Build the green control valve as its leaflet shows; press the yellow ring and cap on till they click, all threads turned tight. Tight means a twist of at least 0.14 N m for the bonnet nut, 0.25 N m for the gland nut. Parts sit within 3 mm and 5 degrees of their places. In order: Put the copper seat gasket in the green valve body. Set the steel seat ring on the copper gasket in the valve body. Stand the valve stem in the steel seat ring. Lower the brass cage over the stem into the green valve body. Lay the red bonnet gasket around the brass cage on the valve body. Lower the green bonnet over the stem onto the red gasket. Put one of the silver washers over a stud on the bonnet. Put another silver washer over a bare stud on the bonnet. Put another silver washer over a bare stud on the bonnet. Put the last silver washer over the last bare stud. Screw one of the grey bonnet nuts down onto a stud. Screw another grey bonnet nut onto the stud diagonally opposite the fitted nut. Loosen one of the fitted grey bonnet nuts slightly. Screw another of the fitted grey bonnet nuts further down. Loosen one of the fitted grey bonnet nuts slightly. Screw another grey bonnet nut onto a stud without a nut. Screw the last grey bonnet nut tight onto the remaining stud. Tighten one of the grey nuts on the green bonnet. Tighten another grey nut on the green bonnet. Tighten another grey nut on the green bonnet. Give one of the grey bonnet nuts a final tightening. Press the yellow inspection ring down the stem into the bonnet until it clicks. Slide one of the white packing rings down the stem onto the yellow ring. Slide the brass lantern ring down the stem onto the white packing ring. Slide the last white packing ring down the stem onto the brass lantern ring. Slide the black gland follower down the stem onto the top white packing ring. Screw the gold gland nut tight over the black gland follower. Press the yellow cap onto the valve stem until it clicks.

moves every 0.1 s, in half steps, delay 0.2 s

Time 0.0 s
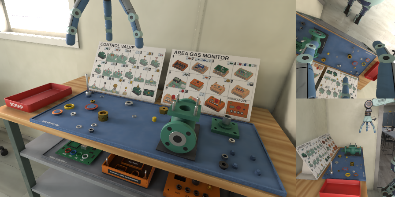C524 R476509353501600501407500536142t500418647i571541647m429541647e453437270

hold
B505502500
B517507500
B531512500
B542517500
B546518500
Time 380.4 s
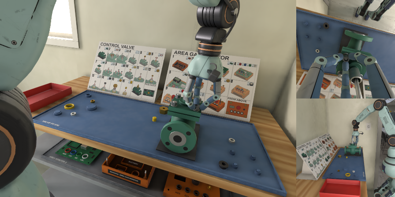C524 R541553363500600500419500558016t500485646i515509647m487507646e479447320

R500500500498600501500m508495496
R500498500498602501500t500507497i489495495m509495495
R500498500500594500500t500508497i488494494m510494495
R500498500500570500500t500504499i495497498m505497498
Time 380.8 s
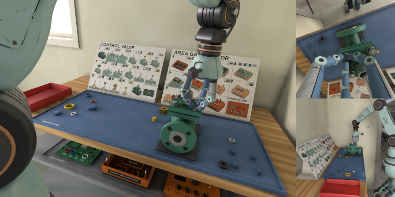C524 R541553363500600500461500592013t500486645i514507646m488507645e479447321

R500498500500536500500t500500499i501500500m500501500
R501500502500498500500t500498500i502501500m498502500
R500500500500466500500t500496500i504503500m496502500
R500500500500436500500t500494500i505504500m494503500
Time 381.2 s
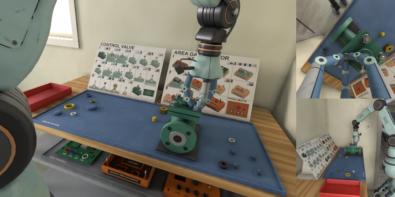C524 R541553363500600500511500599015t500484646i515508646m487507646e479447321

R500500500500412500500t500497501i501502501m497502501
R500500500502398499500t500504501i496498501m503499501
R500500500502396499500t500504500i494497500m503499500
R500500500500418500500t500506500m504498500
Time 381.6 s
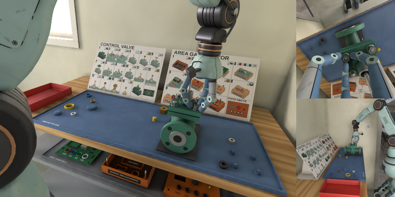C524 R541553363500600500458500591025t500480647i518511647m483510646e479447321

R500500500500448500500t500501500i498498499m501499500
R500500500500474500500t500504498i494496497m505497498
Rt500507496i490494494m509495495
Rt500505497i492495495m507496496
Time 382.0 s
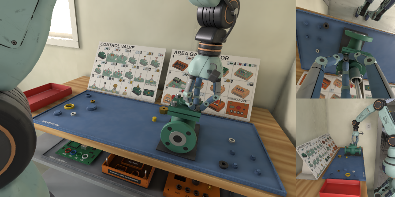C524 R541553363500600500417500556016t500485647i515509647m486508647e479447320

R500500500500500500500t500505498i491495496m507496496
Ri491495496m507496496
hold
R500498500500514500500t500506497i491495495
R502498499500548500500
R502500499500578500500
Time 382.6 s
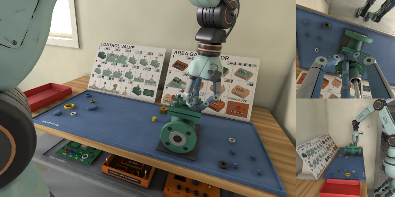C524 R541553363500600500417500556013t500486646i514508646m488507646e479447321

R500498500500596500500
R500498500498600501500t500507497i489493494m509494495
R501500502498598501500t500508496i487493493m510494494
R501498502500580500500t500505498i492496496m506496497
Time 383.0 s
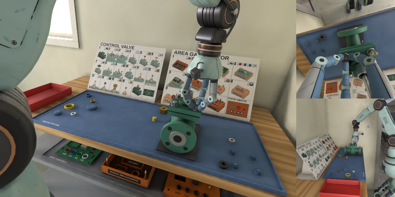C524 R541553363500600500464500593013t500486646i514508646m488507646e479447320

R500498500500548500500t500501500i499500500m501500500
R500498500500510500500t500499500i502501500m498502500
R501500502500476500500t500497500i503502500m497502500
R501500502502446499500t500494500i505504500m494504500
